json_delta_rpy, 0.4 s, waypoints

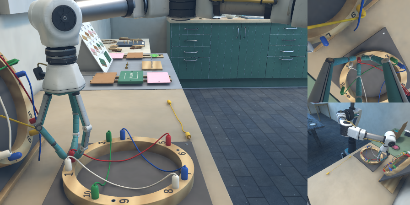R 676 -142 823, 0 0 -100, -91 -42 0, 20, tips 0 -16 200, 14 8 199, -14 8 200. Base. Camera 506 465 1145, -2 -95 -32, -100 3 0

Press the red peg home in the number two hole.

{"arm": {"position": {"x": 0.1, "y": -0.1, "z": -1.2}, "grip": 0.08, "thumb": {"thumb_x": 0.0, "thumb_y": 2.5, "thumb_z": -0.5}, "index": {"index_x": -3.0, "index_y": -1.0, "index_z": -0.5}, "middle": {"middle_x": 3.0, "middle_y": -2.0, "middle_z": -0.5}}, "base": {"forward": 0.0, "left": -0.7, "turn_left": 0.0}}
